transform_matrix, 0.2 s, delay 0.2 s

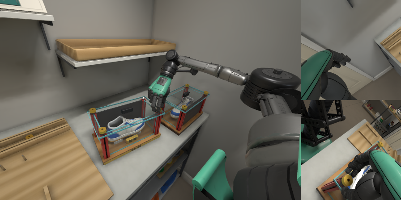R 425 -415 180, 1 0 -100, -29 96 -1, 28, tips 15 25 124, 24 68 125, 6 68 126, -10 41 66, -22 39 60. L 444 427 421, 0 1 -100, -100 0 0, 96, tips 15 12 123, 21 -106 124, 4 -106 125, -13 -107 122, -28 -104 102. Base. Head -42 26. Camera 127 -61 494, 61 -60 -52, -66 -75 9
right matrix: -0.958 -0.288 0.008 0.425 -0.288 0.958 -0.003 -0.415 -0.007 -0.005 -1.000 0.180; gripper: 0.028; thumb: 0.015 0.025 0.124; index: 0.024 0.068 0.125; middle: 0.006 0.068 0.126; ring: -0.010 0.041 0.066; little: -0.022 0.039 0.060
left matrix: 0.002 -1.000 0.000 0.444 -1.000 -0.002 0.006 0.427 -0.006 0.000 -1.000 0.421; gripper: 0.096; thumb: 0.015 0.012 0.123; index: 0.021 -0.106 0.124; middle: 0.004 -0.106 0.125; ring: -0.013 -0.107 0.122; little: -0.028 -0.104 0.102
base: 0.000 0.000 0.000
head: -0.728 0.451

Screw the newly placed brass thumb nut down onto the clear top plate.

right matrix: -0.401 -0.916 0.008 0.424 -0.916 0.400 -0.008 -0.415 0.004 -0.011 -1.000 0.178; middle: 0.006 0.069 0.126; little: -0.021 0.039 0.060
left matrix: 0.002 -1.000 -0.001 0.443 -1.000 -0.002 0.005 0.427 -0.005 0.001 -1.000 0.421
